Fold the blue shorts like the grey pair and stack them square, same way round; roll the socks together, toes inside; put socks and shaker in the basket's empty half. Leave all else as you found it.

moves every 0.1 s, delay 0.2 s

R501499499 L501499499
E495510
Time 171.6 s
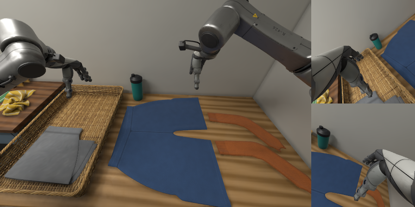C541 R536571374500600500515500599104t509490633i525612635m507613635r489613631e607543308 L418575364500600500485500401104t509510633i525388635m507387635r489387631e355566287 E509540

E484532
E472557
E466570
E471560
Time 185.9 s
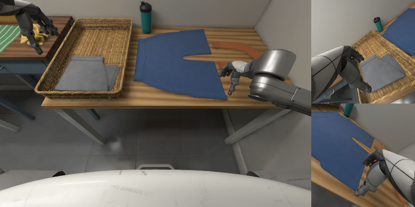C559 R575617350500600500499500600082t511502634i525599635m506601635r489601631e644573267 L403569356500600499501499400082t511498634i525400636m506400635r489399631e349561274 E500558

R500500500t502510500i500489500m500489500r500489500 L517503503t502490500i500510500m500511500r500511500
Rt502510500i500489500m500489500r500489500 L518505503t502490500i500510500m500511500r500511500
R501500500t502510500i500495500m500495500r500495500 L519506504t501491500i500505500m500505500r500505500
R501500500t500503500i500495500m500495500r500495500 L519506504t500498500i500505500m500505500r500505500
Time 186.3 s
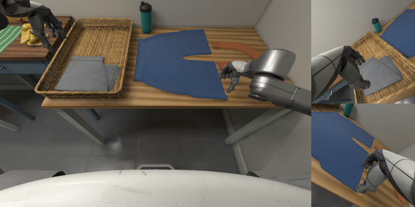C559 R575617350500600500499500600058t512513634i525587635m506587635r489587631e644573267 L410571358500600499501499400057t513486634i525413636m506413635r489413631e352563280 E500558

R500500500t500503500i500497500m500497500 L521507503t500498500i500504500
Rt500499500i500499500m500499500 L522508504t500498500m500502500
R500500499t501511498i500495499m500497499 L523509504t501483497i499510498m500505499
R500501499t500501500i500499500m500499500 L523509504t500499500i500500499m500501500
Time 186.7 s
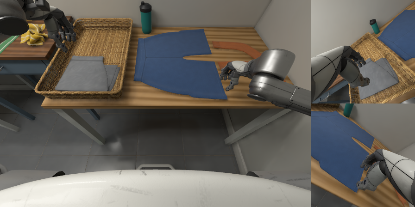C559 R576617351500600500499500600045t513519634i525581635m506580635r489581631e644573267 L418574360500600499501499400045t513481634i525420636m506420635r489419631e356566287 E500558

R500501499t500504500i500498500 L524510505t500502500i500498500
R500501500t499497501i500501501 L524511505t499507501
R500501500 L525512505m500499500
R499501499i500501500 L526512505
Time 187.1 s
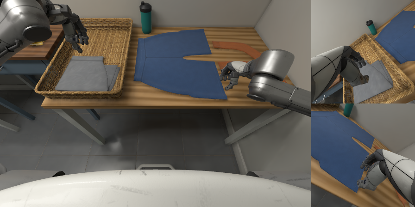C559 R576618351500600500499500600040t514523634i525579635m506579635r489580631e643574267 L428578362500600499501499400039t514477634i525421635m506421635r489420631e362569295 E500558

R499501499 L526512505
R500501499 L526513505
R500501499 L527513505501500500500
R500501499 L529514506
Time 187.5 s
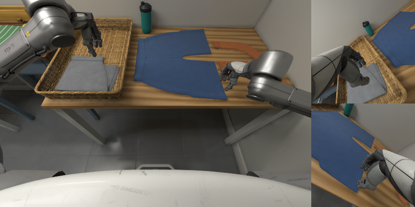C559 R575619351500600500499500600041t514522634i525580635m506579635r489580631e643574267 L439584365500600499501499400041t514478634i525420635m506421635r489420631e370574302 E500558

R499502499 L531516507
R499502499 L535517507
R500502499500501500500 L537519508
R500502499 L538520508
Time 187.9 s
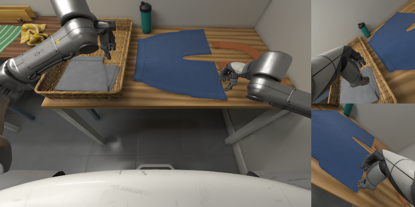C559 R575620351500600500499500600041t514522634i525580635m506579635r489580631e643575266 L452590368500600500501500400041t514478634i525420635m506420635r489420631e381579309 E500558

R499503499 L537521508
R499503499 L535522507
R499503499 L532522507
R500503499 L527521506
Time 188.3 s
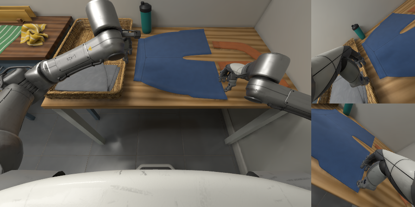C559 R575621351500600500500500600041t514522634i525580635m506579635r489580631e642576266 L468599372499600500501500400041t514478634i525420635m506420635r489420631e394585316 E500558

R500503499 L522522505
R499503499 L516522503
R499503499 L511521502
R499504499 L505519500e503507497
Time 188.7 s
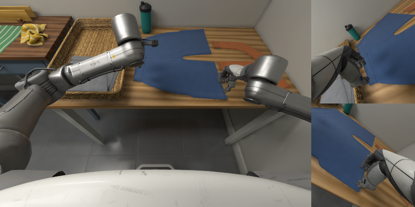C559 R575623351500600500500500600041t514522634i525580635m506579635r489580631e642577266 L479609375499600500501500400041t514478634i525420635m506420635r489420631e402589317 E500558

R499505499 L501518499
R499505499 L498518499
R499506499 L499518499
R499506499 L499517499
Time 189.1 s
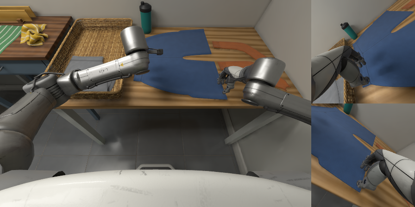C559 R575625351500600500500500600041t514522634i525580635m506579635r489580631e642579265 L481618375500600500501500400041t514478634i525420635m506420635r489420631e403593315 E500558

R499506499 L499517499
R499506499 L499516499
R499506499 L499514499
R499505499 L499513499
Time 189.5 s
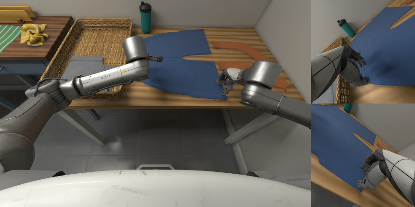C559 R575628351500600500500500600041t514522634i525580635m506579635r489580631e641581265 L481625376500600500501500400041t514478634i525420635m506420635r489420631e403596313 E500558

R499504499 L499511499
R499502499 L499507499
hold
hold
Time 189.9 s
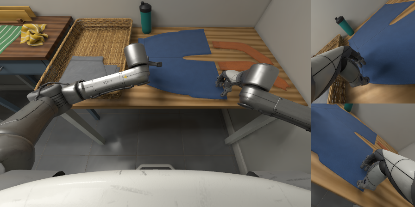C559 R575631351500600500500500600041t514522634i525580635m506579635r489580631e641582264 L481631375500600500501500400041t514478634i525420635m506420635r489420631e403599311 E500558

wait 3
R498499499 L499498498
hold
L499498499
hold
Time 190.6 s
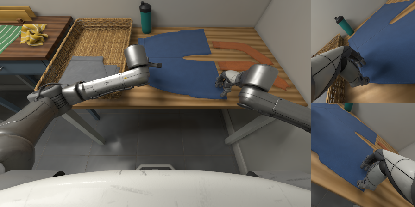C559 R575631351500600500500500600041t514522634i525580635m506579635r489580631e641583264 L481631375500600500501500400041t514478634i525420635m506420635r489420631e403599311 E500558

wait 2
R499500499 L499501499
L499502499
R499501499 L499502499
L499502499
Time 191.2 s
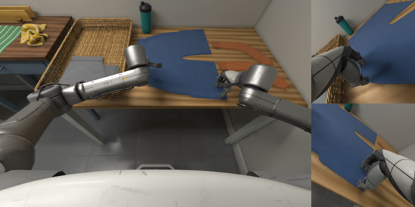C559 R575631351500600500500500600041t514522634i525580635m506579635r489580631e640583264 L481631375500600500501500400041t514478634i525420635m506420635r489420631e403599311 E500558

R499500499
R499500500
R499501500 L499500499
L499501499
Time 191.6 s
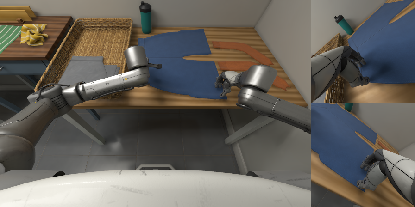C559 R575632351500600500500500600041t514522634i525580635m506579635r489580631e640583264 L481632375500600500501500400041t514478634i525420635m506420635r489420631e403599311 E500558

L499502499
R500500499 L500502499
R500501499 L500502499
L499502499
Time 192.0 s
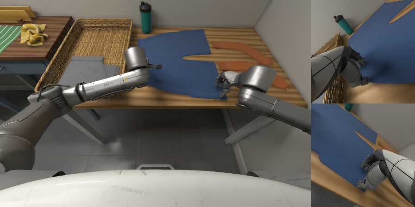C559 R575632351500600500500500600041t514522634i525580635m506579635r489580631e640584264 L481633375500600500501500400041t514478634i525420635m506420635r489420631e403600311 E500558

R499500499 L499502499
R499500499 L499501499
R499500499
R499500499 L499500499
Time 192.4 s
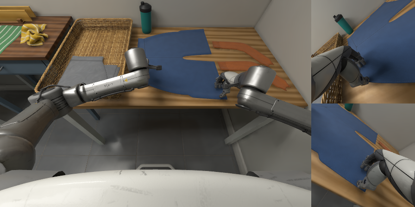C559 R575633351500600500500500600041t514522634i525580635m506579635r489580631e640584264 L481634375500600500501500400041t514478634i525420635m506420635r489420631e403600310 E500558

R499500499
L499500499
hold
hold
R499500499
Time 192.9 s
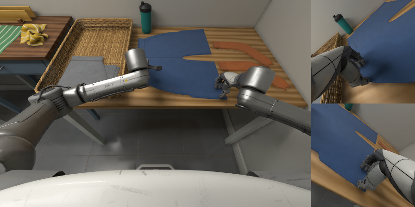C559 R575633351500600500500500600041t514522634i525580635m506579635r489580631e640584264 L481635375500600500501500400041t514478634i525420635m506420635r489420631e403600310 E500558

R499503499 L499501499
R499505499 L499503499
R499504499 L499503499
R499502499 L499502499
hold
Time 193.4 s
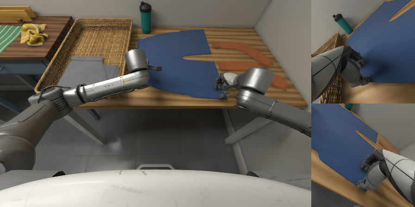C559 R575635351500600500500500600041t514522634i525580635m506579635r489580631e640585264 L481636375500600500501500400041t514478634i525420635m506420635r489420631e403601310 E500558

hold
R499500499 L500501500
hold
R499500499 L499501499i501500500
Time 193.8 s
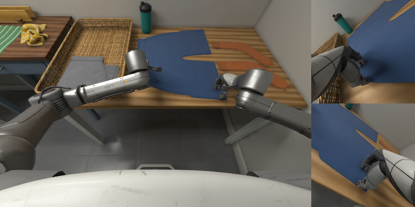C559 R575636351500600500500500600041t514522634i525580635m506579635r489580631e639586264 L481636375500600500501500400041t514478634i524421635m506421635r489420631e403601310 E500558

R499501499
Lm500499501
hold
R499501499m500501500 L500502499
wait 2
L499502499
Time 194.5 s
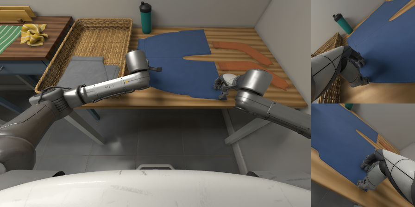C559 R575636351500600500500500600042t514522634i525580635m506580635r489580631e639586264 L481636376500600501501501400041t514478634i525421635m506421635r489420631e403601310 E500558

Li500499500
R499502499i501499501m501500501 Lm500498500
hold
Lm500498501
hold
R499502499m500501500
Rt500502500i500496500m500498500r500498500 Lt500499501i500501501m500500501r500502500
Rt501505500i500493499m500495500r500495500 Lt501496500i500504500m500504500r500505500
Ri500492499r500495500 Li500505500m500505500r500505500
Rt501505500i500493499m500495500r500495500 L499503499t501495500i500506500m500505500r500505500
R500501498t501504500i500494500m499495500r500495500 Lt501496500m500505500r500505500
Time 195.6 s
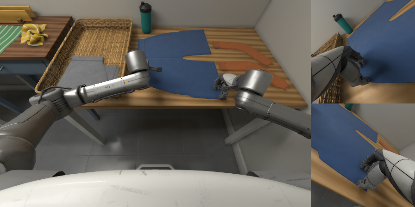C559 R575636351500600501500499600036t514524634i525576636m507576635r489577631e639586264 L481636376500600501501501400038t514476634i525422636m506422635r489423631e403601310 E500558

Rt501504500i499495500m499495500r500495500 L499502498i500505500m500505500r500505500
Rt501504500i499494500m500495500r500495500 Lt501496500i500506500m500505500r500505500
Rt501505500i499493500m500495500r500495500 Lt501496500i500506500m500505500r500505500
Ri500493500m500495500r500495500 Lt501496500i500506500m500505500r500505500
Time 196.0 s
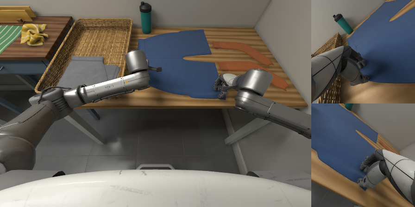C559 R575636351500600501500499600026t515529634i525571636m506570635r489571631e639586264 L481636376500600501501501400029t515472634i525426636m506427635r489429631e403601310 E500558

R500502499t501505500i500493499m500495500r500495500 Lt501496500i500507499m500505500r500505500
Rt501505500i500492499m500495500r500495500 Lt501496500i500507499m500505500r500505500
Ri500492499m500495500r500495500 Lt501496500i500507500m500506500r500505500
Rt501505500m500495500r500495500 Lt501496500m500505500r500505500
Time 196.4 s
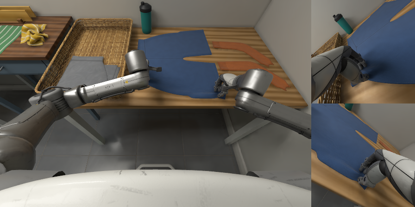C559 R575636351500600501500499600015t516534634i525565636m506565635r489565631e639586264 L481636376500600501501501400019t516468634i525432636m507433635r489435631e403601310 E500558

Rt501505500i499493500m500494500r500495500 Lt501495500i500506500m500505500r500505500
Rt501506500i499493500m500494500r500495500 Lt501495500i500507499m500506500r500505500
R500502498t501507499i499492498m500493499r500495500 Lt501495500i500508499m500506500r500506500
Rt501507499i500496498m500493499r500494500 Lt501494499i499503499m500506499r500506500
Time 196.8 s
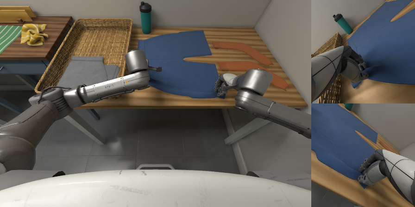C559 R575636351500600501500499600007t516537635i525560637m507559636r489559632e639586264 L481636376500600501501501400010t516464635i525438636m507438636r489441632e403601310 E500558

Rt501504499i500496499m500498499r500495500 Lt501496499i499503499m500502499
R499501499t502520493i498489496m499495497 Lt502480494i497512496m499507497r500503499
Rt504535484i495481491m499491494 Lt504465486i496520492m499511495
Rt506545476i493475487m499487493 Lt506455477i495526487m499514493
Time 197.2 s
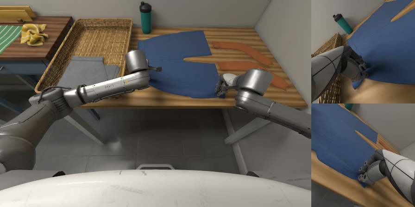C559 R575636351500600500500500600001t516538635i525554636m507555636r489552632e639586264 L481636376500600501501501400008t516464635i525440636m507441636r489447632e403601310 E500558

R500501500t506544476 L499502500t506457477i495526487m499514493
R500501502t506543477 Lt505461478r500502500
R500501503t506543477 L499503502t505461478i495526487
R499502503t506543477i493475487 L499503503t505461478m498515492
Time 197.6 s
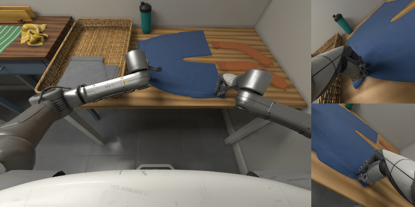C558 R575636351500600500500500600000t517540635i525554636m508556636r489552632e639586264 L481636376500600500501500400000t517458634i524441636m507442636r489447631e403601310 E500558

R500501502t506543477 L499502503t505461478
R500501502t506543477 L498502503t505461478
R500502503t506543477 L498502503t505461478m502514493
R500502503t506543477 L498502503t505461478
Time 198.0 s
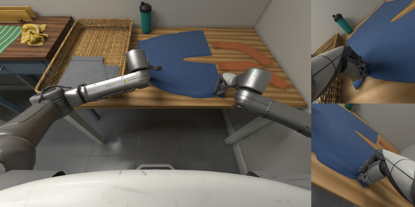C558 R575636353500600500500500600000t517540635i525554636m509556636r489552632e639586265 L481636377500600500501500400000t517458634i525441636m503443635r489449631e403601311 E500558

R500502502t506543477 L499502503t505461478
R500501502t506543477 L499502502t505461479
R500501503t506543477 L499502502t505461479
R500502503t506543477 L499503503t505461479
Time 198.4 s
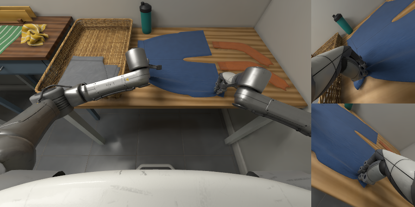C558 R575636354500600500500500600000t517540635i525554636m509556636r489552632e639586266 L481636378500600500501500400000t517458634i525442636m506442636r489449631e404600311 E500558

R500501502t506543477 Lt505461478
R500501502t506543477 L498502502t505461479
Rt506543477 Lt505461479
Rt506543477 Lt505461479
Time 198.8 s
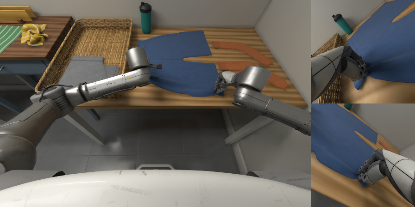C558 R575636355500600500500500600000t517540635i525554636m509556636r489552632e638587267 L481636379500600500501500400000t517458634i525442636m506442636r489449631e404600312 E500558

Rt506543477 Lt505461478
Rt506543477 Lt505461478
Rt506543477 Lt505461479
Rt506543477 Lt505461479
Rt506543477 Lt505461479
Rt506543477 L498503499t505461478
Rt506543477 Lt505461478
Rt506543477 Lt505461479
Rt506543477 Lt505461479
Rt506543477 Lt505461479
R499500499t506543477 L498502500t505461478
R499495500t506543477 L498499500t505461478
R500489501t506543477 L498494501t505461478
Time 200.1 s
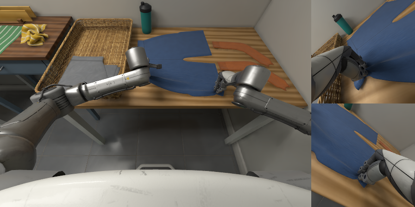C559 R575636355500600500500500600000t517540635i525554636m509556636r489552632e638587267 L481636380500600500501500400000t517458634i525442636m506442636r489449631e404600311 E500558

R500483501t506543477 L499489502t505461478
R499480501t506543477 L499484502t505461478
R499477502t506543477 L499482502t505461478
R499476504t506543477 L499482503t505461478
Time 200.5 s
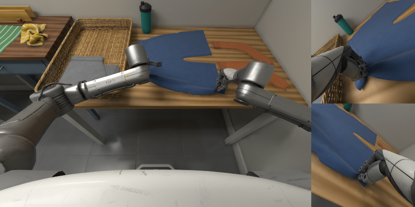C559 R575630355500600500500500600000t517540635i525554636m509556636r489552632e639583268 L481632380500600500501500400000t517458634i525442636m506442636r489449631e404598312 E500558

R500475506t506543477 L499483504t505461478
R500475507t506543477 L499483506t505461478
R499475508t506543477 L499483507t505461478
R499476509t506543477 L499483507t505461478
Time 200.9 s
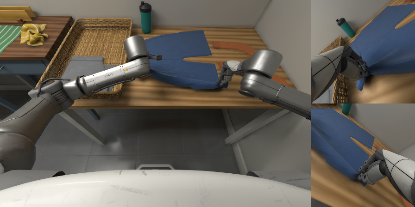C559 R575620358500600500500500600000t517540635i526554636m509556636r489552632e640578271 L481625382500600500501500400000t517458634i525442636m506442636r489449631e405595315 E500558

R499477510t506543477 L499484507t505461478
R499479509t506543477 L499486507t505461478e501489507
R499482508t506543477 L499489506t505461478
R499485507t506543477 L499491505t505461478
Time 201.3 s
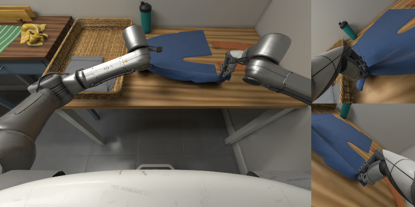C559 R575611362500600500500500600000t517540635i526554636m509556636r489552632e639574276 L481619386500600500501500400000t517458634i525442636m506442636r489449631e406591318 E500558

R499491504t506543477 L499494502t505461478
R500496501t506543477 L499497500t505461478
Rt506543477 Lt505461478
Rt506543477 Lt505461478
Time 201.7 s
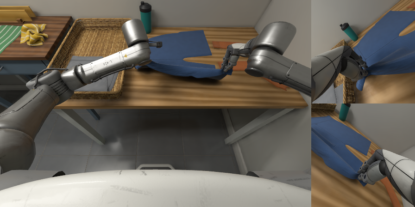C559 R575607365500600500500500600000t517540635i526554636m509556636r489552632e639572278 L481616387500600500501500400000t517458634i525442636m506442636r489449631e406589319 E500558

R499499499t506543477 Lt505461478
Rt506543477 Lt505461478
R499497499t506543477 L499498499t505461478
R499493499t506543477 L499495499t505461478
R499489500t506543477 L499492499t505461478
R499486501t506543477 L499489500t505461478
R499483502t506543477 L499487500t505461478
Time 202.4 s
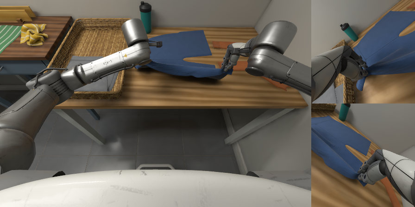C559 R575606365500600500500500600000t517540635i526554636m509556636r489552632e639571279 L481615387500600500501500400000t517458634i525442636m506442636r489449631e406589319 E500558

R499482501t506543477 L499486499t505461478
R499481501t506543477e500489506 L499486499t505461478
R499480501t506543477e500486507 L500485500t505461478
R499479502t506543477e500490506 L499484500t505461478
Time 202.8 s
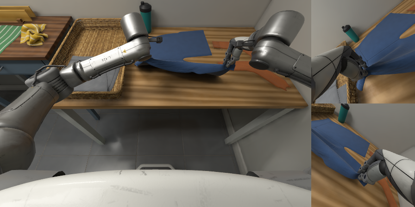C559 R575599366500600500500500600000t517540635i526554636m509556636r489552632e639567281 L481610387500600500501500400000t517458634i525442636m506442636r489449631e406586320 E500558

R499479502t506543477e499493506 L499484499t505461478
R499481501t506543477e498492507 L499485499t505461478
R499482501t506543477 L499487500t505461478
R499483501t506543477 L499488500t505461478
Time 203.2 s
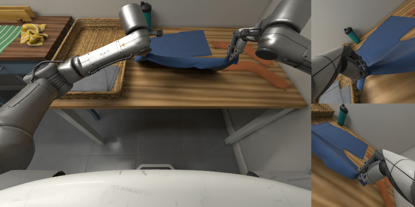C559 R575591367500600500500500600000t517540635i526554636m509556636r489552632e639562283 L481604388500600500501500400000t517458634i525442636m506442636r489449631e407583322 E500558

R499485501t506543477 L499489500t505461478
R499488500t506543477 L500491499t505461478
Rt506543477 Lt505461478
Rt506543477 Lt505461478
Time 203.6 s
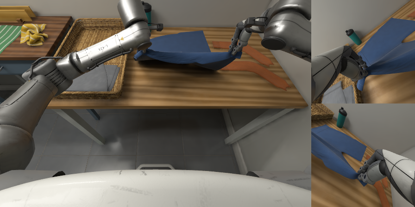C559 R575585368500600500500500600000t517540635i526554636m509556636r489552632e639559285 L481600388500600500501500400000t517458634i525442636m506442636r489449631e407581323 E500558

Rt506543477 L498499499t505461478
Rt506543477 Lt505461478
Rt506543477 Lt505461478
Rt506543477 Lt505461478
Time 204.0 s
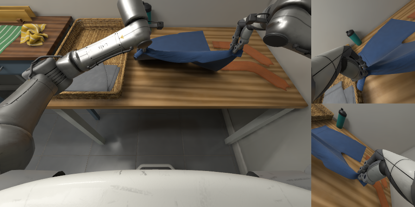C559 R575584368500600500500500600000t517540635i526554636m509556636r489552632e639559285 L481599388500600500501500400000t517458634i525442636m506442636r489449631e407581323 E500558

Rt506543477 Lt505461478
Rt506543477 Lt505461478
Rt506543477 Lt505461478
Rt506543477 Lt505461478
Rt506543477 Lt505461478
Rt506543477 Lt505461478
Rt506543477 Lt505461478
R499498500t506543477 Lt505461478
R500495504500499500500t506543477 L500497501t505461478
R500492508t506543477 L500496503t505461478
R500490512t506543477 L500496505t505461478
R500490514501499500500t506543477 L499496506500499500500t505461478
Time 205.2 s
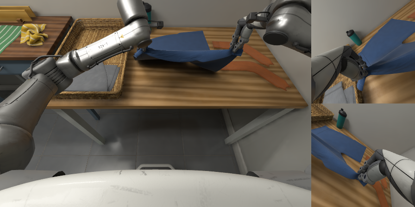C559 R575583370500600500499500600000t517540635i526554636m509556636r489552632e638559286 L481599389500600500501500400000t517458634i525442636m506442636r489449631e408580324 E500558

R500489515t506543477 L499495507t505461478
R500488517500498500500t506543477 L499495507500499499500t505461478
R500488518t506543477 L499495508500499499500t505461478
R500488520501499500500t506543477 L499495509t505461478
